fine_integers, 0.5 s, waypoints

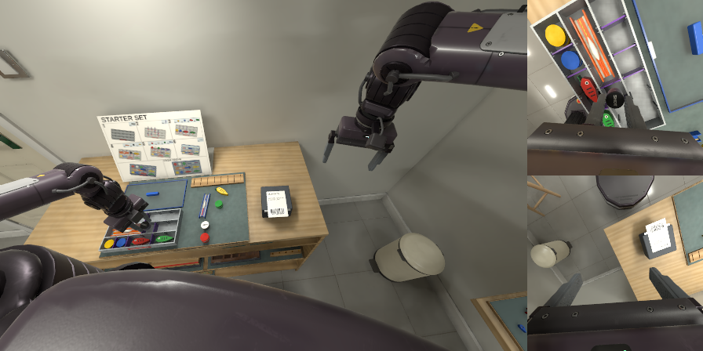R 496 -127 1187, 0 0 -100, 0 100 0, 110. L 275 509 917, 0 0 -100, 98 -17 0, 30. Base. Camera 127 20 1553, 59 14 -80, 23 -97 0
49588,-12718,118737,-4,-31397,18,11000,27487,50899,91693,24060,20198,24,3026,0,0,0

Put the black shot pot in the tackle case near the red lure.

49593,-12726,118737,-2,-31392,12,11000,27535,50753,89952,24065,20201,24,2845,-4,2,-3
